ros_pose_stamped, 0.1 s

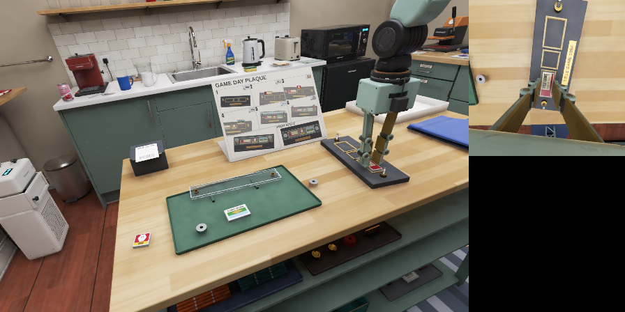R 802 26 49, 0 0 -100, -16 -99 0, 31. Camera 331 615 464, 83 -26 -50, -34 -94 -9
pose: {position: {x: 0.8015, y: 0.0257, z: 0.0492}, orientation: {x: 0.997, y: -0.079, z: 0.000, w: 0.000}}
gripper: {position: 0.0309}

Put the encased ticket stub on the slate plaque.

pose: {position: {x: 0.8016, y: 0.0257, z: 0.0482}, orientation: {x: 0.997, y: -0.079, z: 0.000, w: 0.000}}
gripper: {position: 0.0432}
